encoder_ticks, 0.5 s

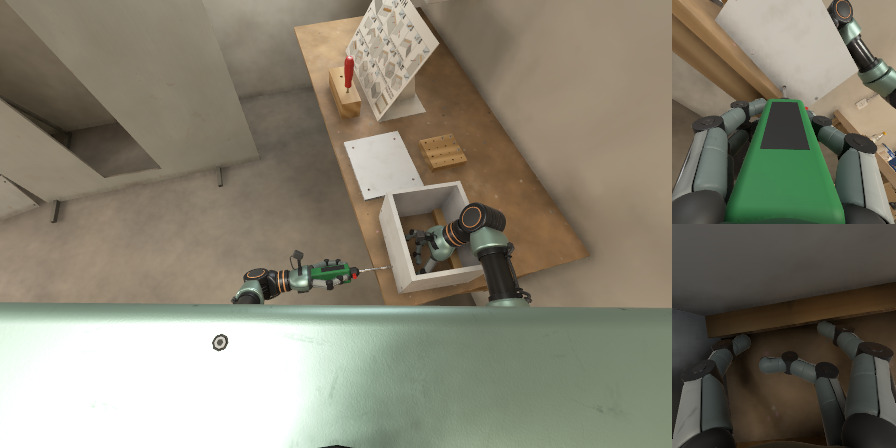R joints -6 14 92 43 -91 -3, 363 -207 15, -8 48 -87, 100 7 -6, 43, tips 0 -46 145, 12 44 147, -12 -17 119. L joints -3 -3 47 94 -82 -1, 319 -18 14, 15 -99 -1, -69 -11 71, 35, tips 0 27 145, 12 -26 146, -12 -25 146. Torso joints 794. Base. Camera 113 0 774, 42 0 -91, 1 -100 0
1982,2206,3096,2532,1012,2012,43,0,-46,145,12,44,147,-12,-17,119,2014,2019,2586,3120,1115,2040,35,0,27,145,12,-26,146,-12,-25,146,794,0,0,2048

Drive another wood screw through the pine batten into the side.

1980,2200,3096,2534,1015,2017,43,0,-47,145,12,44,147,-12,-16,119,2018,2001,2586,3106,1129,2039,20,0,-16,120,12,9,131,-12,9,131,794,0,0,2048
